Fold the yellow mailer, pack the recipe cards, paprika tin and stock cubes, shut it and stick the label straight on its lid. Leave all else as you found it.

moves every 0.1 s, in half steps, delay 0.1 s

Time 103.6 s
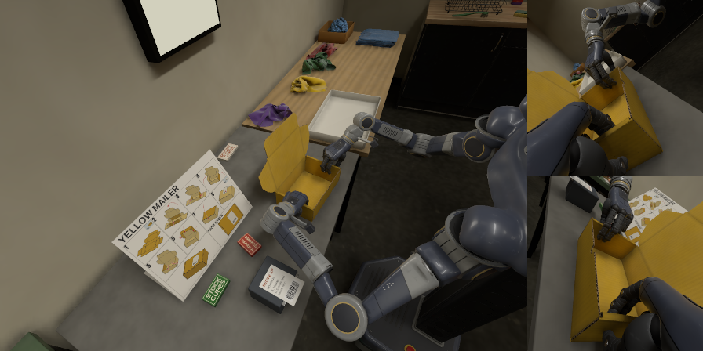C547 R560696438485598491416482449016t517535621i523562623m506570624r491539560l479539556e657684455 L523697388515595528452532418014t515467625i524438626m506438626r490461565l478460559e540665290

R505520511490458503500t501518493i497477493l500500498 Lm500505497r500498506
R508520512493458504500t500518492i497476491m500479492r499501499l500500498e482484510 Li500503499m500506497r500497506
R508520514495464504500t500519492m498482493r500501499l500500498
R508520514494470502500m498485493l500501498 Li500504499m500507497
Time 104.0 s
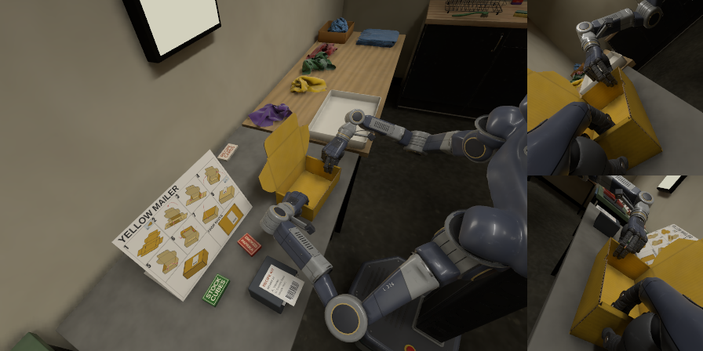C547 R560696439483596480436474427010t519536621i521560625m507562624r490540558l479540554e653681457 L523697388515595529452532418015t515467625i524438626m507437626r490460566l478460559e540666290

R506520513492480502500t498517492m499487494r500502499l500501498 Lm499508497
R505522509494492502500t497515494i500478491m500488495 Li499505499m499509497
R504522507494498502500t495512495m500490495l500501499 Li499506499m499510496
R506522507494500502500t494511496i497480492m500491496r499501499
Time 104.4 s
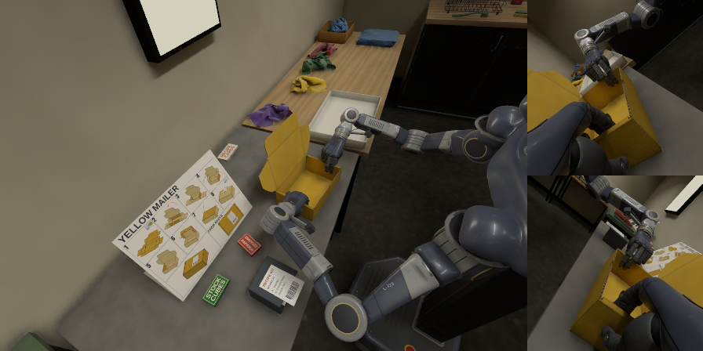C547 R560696439481594472447466422008t521536620i530558625m506559624r490542556l478541551e650680457 L523697388515595529452532418015t515467625i524438626m507436626r490460566l478460559e540666290

R506522507496500499500t493508497i491485494m500494497 Li499506498m499511495
R506522507498500499500t497507498i493488495m500493497 Li499507498
Rt498505499i498488495m500493497 Lm499512495r500499504
hold
